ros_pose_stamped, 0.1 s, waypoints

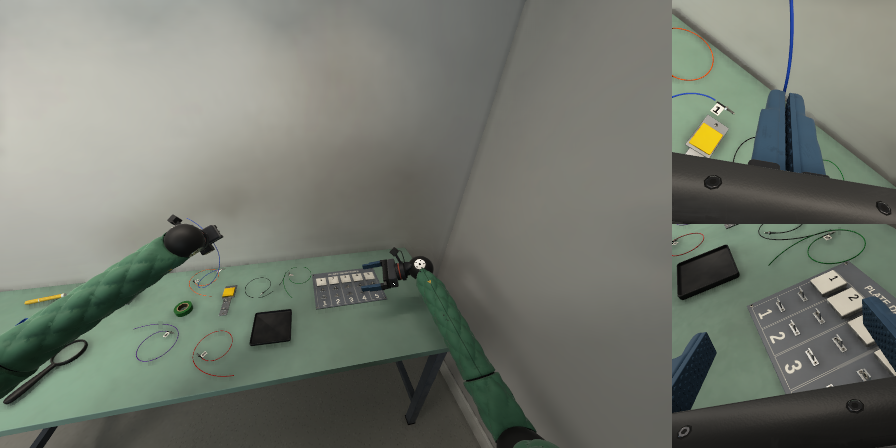R 769 -231 128, 28 90 -34, 96 -29 0, 110. L 861 316 300, 83 8 -56, 31 -89 33, 2. Base. Camera 152 -13 757, 85 -14 -52, -16 -99 0
right_pose: {position: {x: 0.7686, y: -0.2308, z: 0.1282}, orientation: {x: -0.659, y: -0.486, z: -0.462, w: 0.342}}
right_gripper: {position: 0.1100}
left_pose: {position: {x: 0.8609, y: 0.3164, z: 0.3005}, orientation: {x: 0.853, y: 0.224, z: 0.465, w: 0.074}}
left_gripper: {position: 0.0018}
base: {forward: 0.0000, left: 0.0000, turn_left: 0.000}

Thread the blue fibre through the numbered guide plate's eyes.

right_pose: {position: {x: 0.7686, y: -0.2301, z: 0.1280}, orientation: {x: -0.659, y: -0.486, z: -0.462, w: 0.341}}
left_pose: {position: {x: 0.8205, y: 0.2328, z: 0.3006}, orientation: {x: 0.880, y: 0.115, z: 0.456, w: 0.065}}
left_gripper: {position: 0.0041}
base: {forward: 0.0001, left: -0.0003, turn_left: 0.000}
